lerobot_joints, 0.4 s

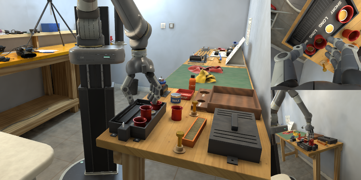R joints -5 32 31 123 -35 36 -57, 433 249 133, -1 5 -100, -21 98 5, 64, tips 0 -44 176, 30 46 181, 0 43 178, -30 46 181. Torso joints 904. Base. Camera 1282 177 440, -95 5 -30, 6 100 0
{"j1.pos": -4.8, "j2.pos": 31.8, "j3.pos": 31.1, "j4.pos": 122.8, "j5.pos": -35.4, "j6.pos": 35.8, "j7.pos": -56.9, "grip.pos": 42, "thumb_x.pos": 0.0, "thumb_y.pos": -44.4, "thumb_z.pos": 175.7, "index_x.pos": 30.3, "index_y.pos": 46.0, "index_z.pos": 181.1, "middle_x.pos": 0.0, "middle_y.pos": 43.3, "middle_z.pos": 178.4, "ring_x.pos": -30.3, "ring_y.pos": 46.4, "ring_z.pos": 180.6, "t1.pos": 903.9, "forward.pos": 0.0, "left.pos": 0.0, "turn_left.pos": 0.0}

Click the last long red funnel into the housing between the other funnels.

{"j1.pos": -19.3, "j2.pos": 34.1, "j3.pos": 30.5, "j4.pos": 116.5, "j5.pos": -36.8, "j6.pos": 40.4, "j7.pos": -45.8, "grip.pos": 42, "thumb_x.pos": 0.0, "thumb_y.pos": -45.4, "thumb_z.pos": 175.7, "index_x.pos": 30.3, "index_y.pos": 43.5, "index_z.pos": 178.4, "middle_x.pos": 0.0, "middle_y.pos": 43.0, "middle_z.pos": 178.4, "ring_x.pos": -30.3, "ring_y.pos": 42.7, "ring_z.pos": 178.1, "t1.pos": 904.5, "forward.pos": -0.1, "left.pos": 0.0, "turn_left.pos": 0.0}
